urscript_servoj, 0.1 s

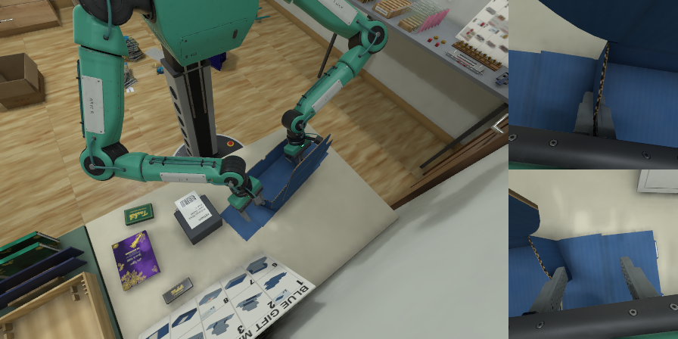R joints 24 31 -49 104 27 -73 39, 560 -134 853, 39 18 -90, 21 -97 -10, 70. L joints 68 34 -117 108 28 -66 109, 506 154 820, 44 6 -90, 14 -99 0, 2. Torso joints 774. Base. Camera 749 -365 1613, -36 37 -86, 61 79 9
servoj([0.4272, 0.5387, -0.8628, 1.8100, 0.4756, -1.2711, 0.6868]) # right
rq_move(94) # right
servoj([1.1886, 0.5909, -2.0500, 1.8802, 0.4847, -1.1576, 1.8979]) # left
rq_move(250) # left
set_torso([0.774])
set_base([0.000, 0.000, 0.0000])

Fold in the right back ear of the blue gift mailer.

servoj([0.4212, 0.4751, -0.9116, 1.8330, 0.3173, -1.3406, 0.7701]) # right
rq_move(93) # right
servoj([1.1764, 0.5860, -2.0558, 1.8512, 0.4837, -1.1263, 1.8877]) # left
rq_move(255) # left
set_torso([0.773])
set_base([0.000, 0.000, -0.0006])
